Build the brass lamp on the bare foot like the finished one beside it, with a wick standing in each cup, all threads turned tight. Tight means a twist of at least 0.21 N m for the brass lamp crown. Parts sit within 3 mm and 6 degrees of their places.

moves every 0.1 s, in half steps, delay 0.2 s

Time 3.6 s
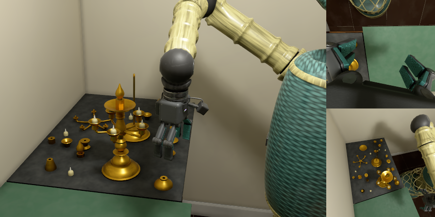C525 R507626459499600500458500409112e531546575

hold
R500502502500502500500
R501504504500504498500
R503508508499510494500
R504516514496516490496
R507524519492524489500
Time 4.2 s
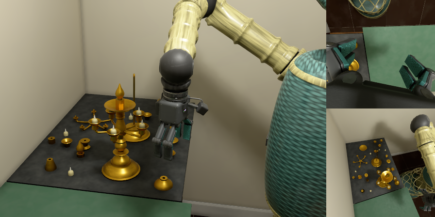C525 R508627460501600500454500411112e531547576

R508530525490532485500
R509538533487538484497
R510546537483544482494
R513550541481550481500
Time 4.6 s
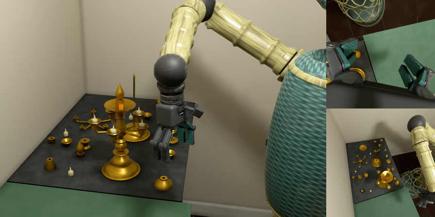C525 R509634466510599491435500424105e532553585

R511550543477552481497
R509552545475552484500
R507554545476552488497
R504554548474552490500
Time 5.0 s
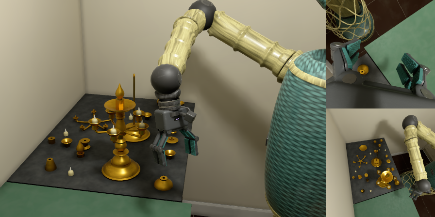C525 R511646475516594469411500454099e538566604

R500554551473554494497
R495554558473554496500
R492554562473552498497
R488554563476552502500
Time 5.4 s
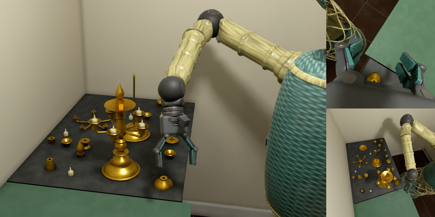C525 R511658486503584447400500494093e552577624

R485550561480548503500
R486542553485540504500
R487536547486534504500
R490526536490526504500
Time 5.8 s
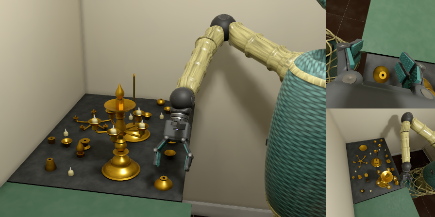C525 R508669500481574436404500529089e566581637

R492520528492520503497
R495512517496512503500e519522515
Re507506505
hold
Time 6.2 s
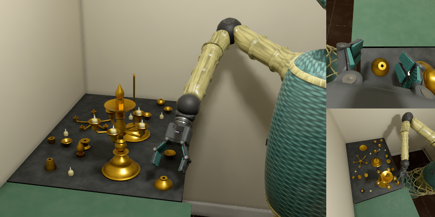C525 R506674506469569435410500544086e573587643

hold
hold
hold
hold
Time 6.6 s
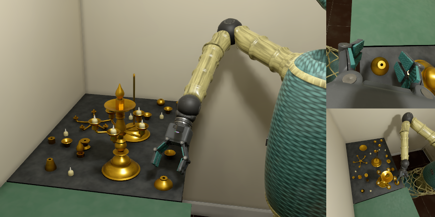C525 R506674506469570436410500544087e573587643

R496502503
R495506505
R493510507
R491516508
R489522508
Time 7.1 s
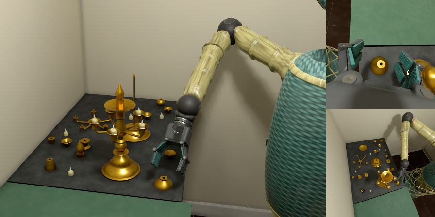C525 R506674507469570436410500544086e573586643

R489528508
R492534503
R494536499
R495534497
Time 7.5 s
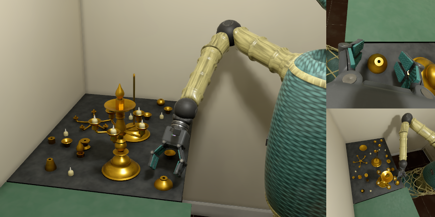C525 R503680509469570435410500544086e571590642

R497532496
R499526494
R497520496
R498514498
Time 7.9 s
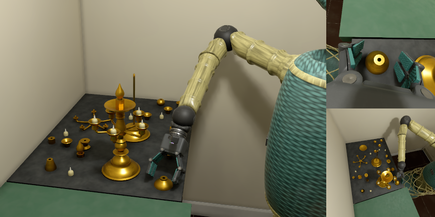C525 R502687508469570435410500544086e569596642

R500508498
hold
hold
R500502500
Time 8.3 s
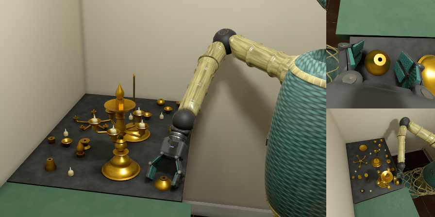C525 R502689508468570436410499544087e569598642

R502496500500500498490
R502496500500500498469
R500496498
hold
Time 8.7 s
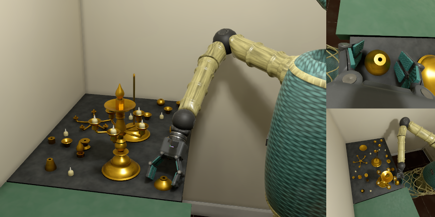C525 R502689508468570436410499544080e569597642

hold
hold
hold
hold
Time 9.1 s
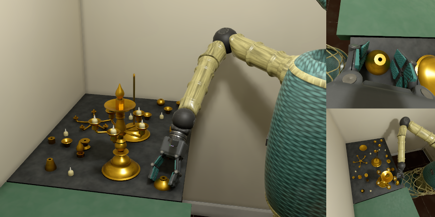C525 R502688508468570436410499544066e569597642

R500498498
R500490502
R502478510498502500500
R503464522e528470512
R504448538500502500500e541448514
R502438550500504500500e553432516
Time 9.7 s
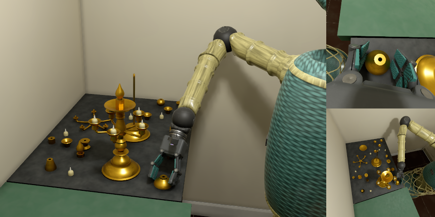C525 R502686509468570436410500544066e570595642

R500430565500508500500e573438523
R498422577500512500500e592454530
R494418590500516500500
R491416599500520500500
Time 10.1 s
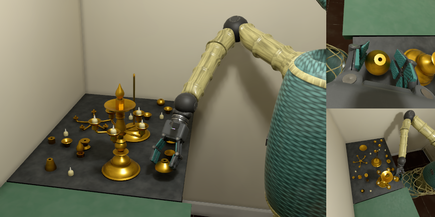C525 R502672522465570437413500549066e587580649

R486416602500526500500
R480416602502530500500
R476418603502534500500
R472420604500540500500
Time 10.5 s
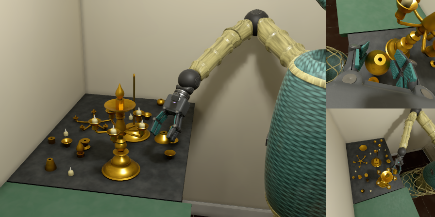C525 R500654543455569444422500563066e611575655

R470418606500544500500
R470418606502546500500e561474498
R468420604502550500500e548476496
R465422601502552500500
